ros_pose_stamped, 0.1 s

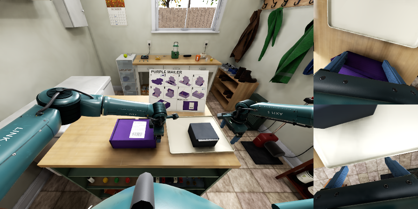R 448 -455 17, 1 0 -100, 100 -5 1, 100. L 478 -51 50, 25 -3 -97, -97 7 -25, 95. Base. Camera 115 -9 539, 78 -7 -63, -9 -100 0
right_pose: {position: {x: 0.4482, y: -0.4546, z: 0.0166}, orientation: {x: 0.725, y: 0.689, z: 0.002, w: 0.004}}
right_gripper: {position: 0.0998}
left_pose: {position: {x: 0.4778, y: -0.0507, z: 0.0504}, orientation: {x: -0.677, y: 0.725, z: -0.096, w: 0.083}}
left_gripper: {position: 0.0954}
base: {forward: 0.0000, left: 0.0000, turn_left: 0.000}

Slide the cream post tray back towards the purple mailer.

right_pose: {position: {x: 0.4501, y: -0.4267, z: 0.0166}, orientation: {x: 0.722, y: 0.691, z: 0.001, w: 0.003}}
right_gripper: {position: 0.0997}
left_pose: {position: {x: 0.4803, y: -0.0293, z: 0.0504}, orientation: {x: -0.678, y: 0.724, z: -0.096, w: 0.083}}
base: {forward: 0.0000, left: 0.0002, turn_left: 0.001}
